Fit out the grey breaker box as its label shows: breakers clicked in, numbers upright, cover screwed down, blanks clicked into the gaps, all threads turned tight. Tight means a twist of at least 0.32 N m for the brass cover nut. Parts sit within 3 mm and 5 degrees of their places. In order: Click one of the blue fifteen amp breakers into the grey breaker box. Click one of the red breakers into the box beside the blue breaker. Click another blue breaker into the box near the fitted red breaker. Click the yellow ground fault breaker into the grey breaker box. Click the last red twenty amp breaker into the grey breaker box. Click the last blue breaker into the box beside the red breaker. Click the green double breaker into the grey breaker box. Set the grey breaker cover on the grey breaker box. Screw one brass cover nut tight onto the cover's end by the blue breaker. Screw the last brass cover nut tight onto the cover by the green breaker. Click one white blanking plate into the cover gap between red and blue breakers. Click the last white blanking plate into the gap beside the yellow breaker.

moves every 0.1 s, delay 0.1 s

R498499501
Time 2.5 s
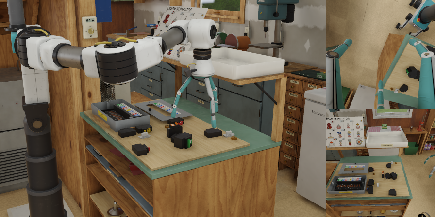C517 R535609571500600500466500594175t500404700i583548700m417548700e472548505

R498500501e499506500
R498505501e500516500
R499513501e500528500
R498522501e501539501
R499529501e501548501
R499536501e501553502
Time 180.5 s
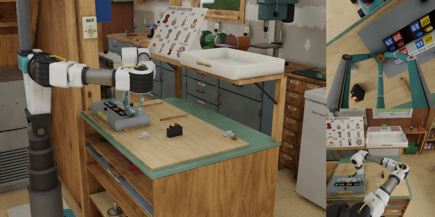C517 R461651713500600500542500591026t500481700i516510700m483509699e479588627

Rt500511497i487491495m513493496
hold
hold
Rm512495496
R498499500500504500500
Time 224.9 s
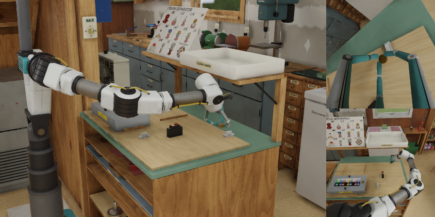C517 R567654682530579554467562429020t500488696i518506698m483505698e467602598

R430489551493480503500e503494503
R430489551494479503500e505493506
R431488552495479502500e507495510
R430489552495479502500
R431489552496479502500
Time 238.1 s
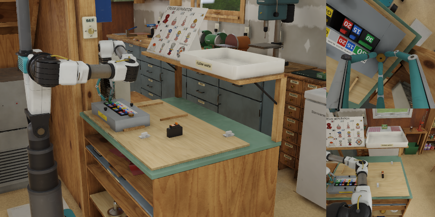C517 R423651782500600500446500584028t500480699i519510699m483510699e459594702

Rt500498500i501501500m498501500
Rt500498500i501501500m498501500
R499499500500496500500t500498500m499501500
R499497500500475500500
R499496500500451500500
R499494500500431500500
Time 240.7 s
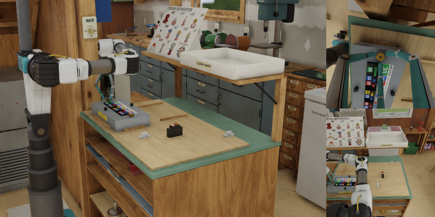C517 R423650782500600500597500524034t500476699i521511699m480511699e460585701

R499504500500415500500t500502500i498499500m502499500
R499503500500415500500t500508500i493496500m507496500
R499502500500419500500t500503500i498500500m501500500
R498501500500439500500t500504499i493497498m506497498
R499500501t500507497i490492496m511495496
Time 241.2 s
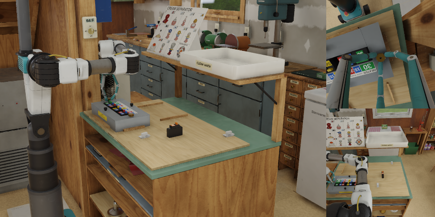C517 R423651782500600500512500599027t500481699i517511700m483510699e461585701

Rt500509497i487492495m512493496
Rt500506498i491493497m509496497
hold
Rt500507498i491493497m509496497
R499499500500504500500i490493496m510496497
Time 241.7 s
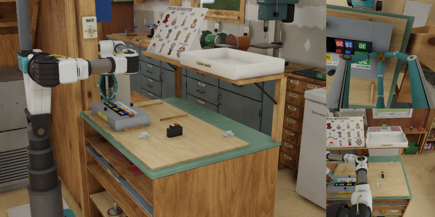C517 R423651782499600500490500599023t500482698i515510699m485508698e460585701

R499499500500524500500
R499499500500548500500i490492496
R499499500499569500500t500508498i489493496m510495497e499505501
R498499500499579500500i488494496m510494497
R498499500500583500500i487494496m509493497
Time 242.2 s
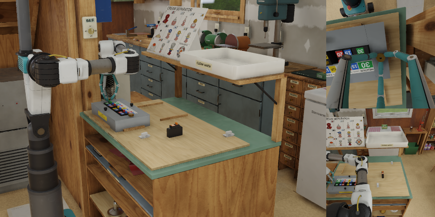C517 R423651782499600500537500593023t500482698i516508699m486509698e460585701

R498499500500585500500
R498499500500585500500t500509497m510493496
R498499500500585500500m511494496
R498499500500585500500
R499499500500585500500e499505502
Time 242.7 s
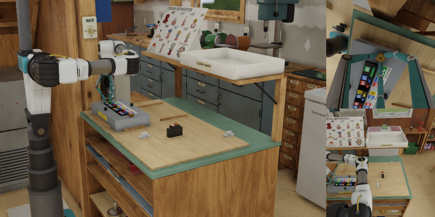C517 R423651782499600500598501520023t500482698i516509699m485508698e460586701

R499499501500586500500
R499499501500586500500
R499499501500586500500
R499499501500585500500
R499499500499585500500e498507502
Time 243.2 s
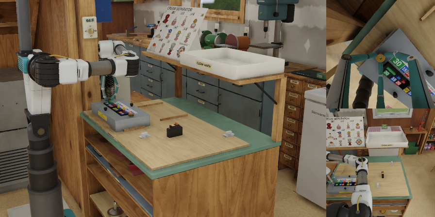C517 R423651782500600501551501414023t500482698i515509699m485509699e460588701

R499499500499585500500
R499499500499585500500
R499499500500585499500t500506499i490495497m509494497
R499499500500586499500
R499499500500586500500
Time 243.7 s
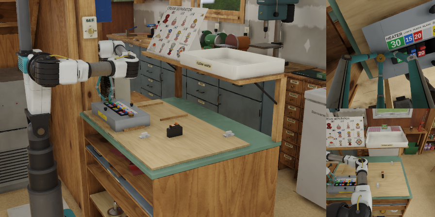C517 R423652782500600500446500416023t500482699i515509699m485508699e460590701

R500499500500586500500t500505498i492496497m507495497
R500499500500585500500e498510501
R499499500500585500500
R499499500500585500500t500504499i493494497m508495497
R499499500500585500500
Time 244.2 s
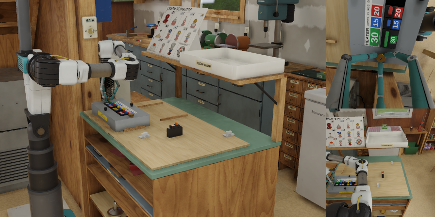C517 R423652782500600500401500512023t500482698i515510699m484509698e459593702

R499499500499581500500t500503499i494496498m506496498
R499499500499561500500t500501500i497499500m502498500
R499499500500537500500t500499500i500501500m499500500
Rt500499500i500501500m498500500
Rt500498500i501501500m498501500
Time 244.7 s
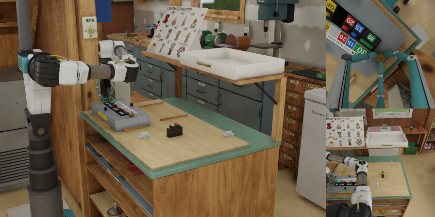C517 R423652782500600500443500582026t500481699i517510699m484510699e459595702

Ri501501500m498500500
hold
hold
R499497500500475500500t500499500i501501500m499501500
R499495500500450500500t500498500i502501500m499502500
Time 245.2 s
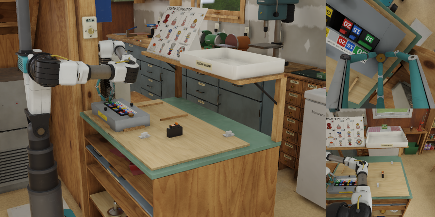C517 R423652782500600500443500582030t500479699i518511699m481510699e459595702

R499494500500429500500t500498501
R498494500500420500500m499501501
R498496500500417500500i501500500
R499497500500415499500t500499500
R499498500500415499500e501495500
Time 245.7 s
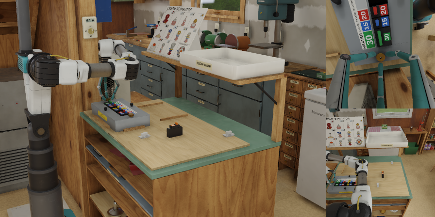C517 R423650782500600500400500497035t500477700i520512699m480512700e459591702

R499499500500415500500
R498500500500415500500
R499499501500415500500
R499499501500414500500
R498499500500414500500
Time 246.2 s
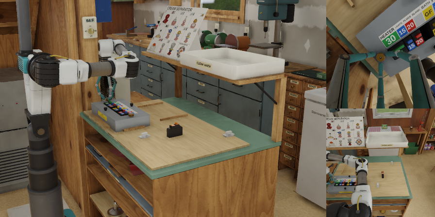C517 R423650782500600500459500409035t500476700i521512699m480512700e460589702

R498499500500415500500
R499499500500415500500
R499499500500415500500
R499499500500415500500
R499499500500415500500
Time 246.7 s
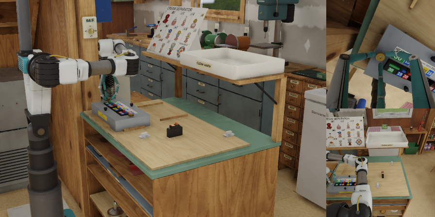C517 R423650782500600500564500423035t500476700i521512699m480512700e460587701

R499499500500415500500
R498499500500415500500
R498500501500414500500
R498501501500414500500e500503499
R499502501500414500500
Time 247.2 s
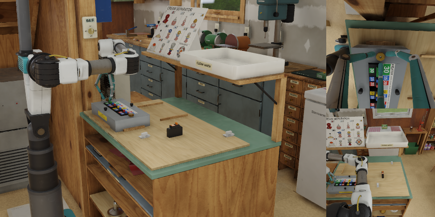C517 R423650782500600500599500513035t500476700i521512699m480512700e460585701

R499504500500415500500
R499505500500415500500t500503500i498499500m503498500
R498504500500415500500t500508500i493496500m508495500
R498502500500419500500t500501500i498499500m502499499
R498500500500440500500t500506498i493496498m508496497
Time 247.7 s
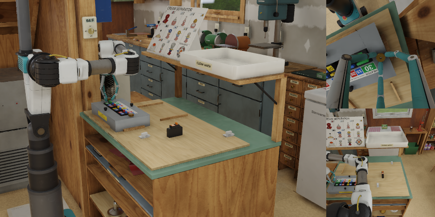C517 R423651782500600500521500598026t500481700i517510700m484509700e460586701

R499499500500464500500t500509497i489493496m512494496
Rt500511497i486491495m515492495
Rt500506499i491493497m510495497
R498499501m509496497
Rm510497497
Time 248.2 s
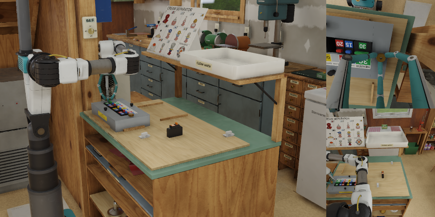C517 R423652782499600500490500599023t500482699i516511699m485507699e461585701

R498499500499504500500t500506498
R498499500499525500500
R498499500500549500500
R498499500500569500500
R498499500500579500500
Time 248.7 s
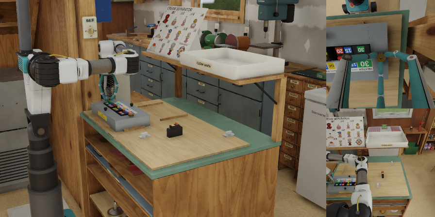C517 R423652782500600500518500598023t500482699i517509699m486509699e460585701

R498499500500583500500i489496497m508494497e500506500
R498499501500584500500
R498499501500585500500m509493497
R499499501500585500500t500507498i489496497
R499499501500586500500i488496496m510493496
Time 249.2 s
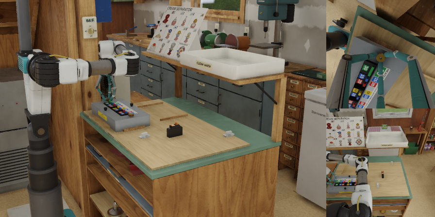C517 R423652782499600500598501520023t500482699i516509699m485509699e460587701

R499499501500585500500
R499499500500585500500m511493496
R499499500500585500500t500508498e499507501
R499499500499586500500
R499499501499586500500i488496496m512492495
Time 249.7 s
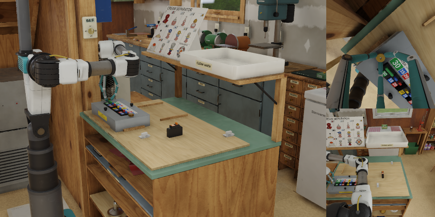C517 R423652782500600501561501421023t500482699i516509699m485508699e460589701

R499499500499586500500t500509497i487495496
R499499500500585499500m513492495
R499499500500585499500
R499499500500585499500
R499499500500585500500
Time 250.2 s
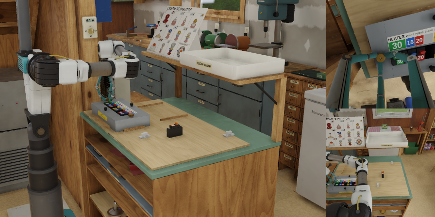C517 R423652782500600500455500411023t500482699i515510699m485508699e460590701

R499499500500585500500e498510501
R499499500500586500500
R499499500500586500500
R499499500500586500500e500500500
R499499500500585500500e501495500
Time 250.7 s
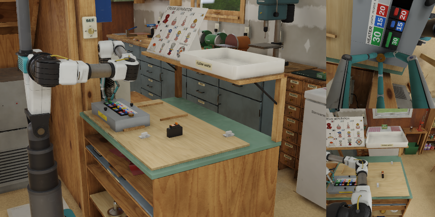C517 R423652782500600500400500490023t500482699i515510699m485508699e459593702

R499499499500585500500
R499499500500581500500t500507498i490496497m510493496
R499499500500561500500t500502499i496499499m503498499
Rt500499500i501500500m499500500
R499499500500516500500t500499500i501501500m499500500
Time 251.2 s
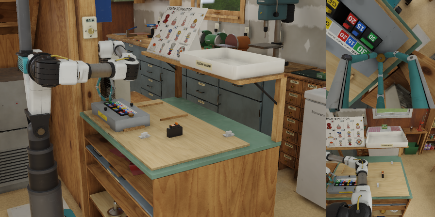C517 R423652782500600500439500579024t500482699i516510699m484509699e459592702

Rt500498500i501501500m498500500
Rt500497500i501501500m498501500
Ri502501500m498501500
Rm497502500
Rt500499500i502501500
R498499500500496500500t500499501
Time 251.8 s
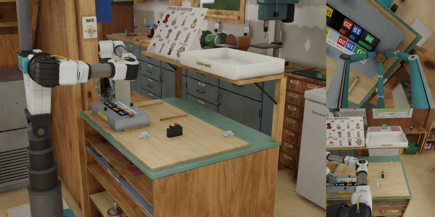C517 R423652782500600500446500584032t500478699i519512699m480511699e459593702

R498497500500475500500t500499501i501500500
R498495500500451500500
R499494500500431500500t500499500
R499494500500421500500
R499496500500417500500
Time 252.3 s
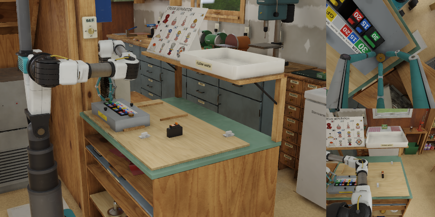C517 R423651782500600500413500549034t500476700i520512699m479511699e460590701

R499497500500415500500
R498498500500415500500
R499499500500415499500
R498500500500415499500
R498500500500415500500
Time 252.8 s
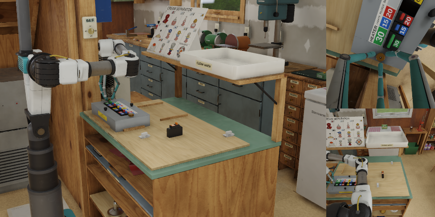C517 R423650782500600500411500454035t500476700i520512699m479511699e460588701

R498499501500414500500
R499499501500414500500
R499499501500414500500
R499499500500415500500
R499499500500415500500
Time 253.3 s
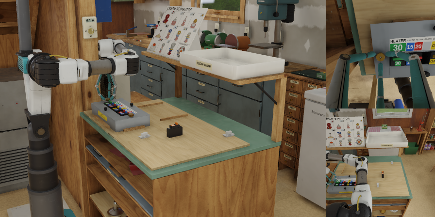C517 R423650782500600500514500401035t500476700i520512699m479511699e460586701

R499499500500415500500
R499499500500415500500
R498499500500415500500
R498499500500415500500
R499500500500414500500e500502500
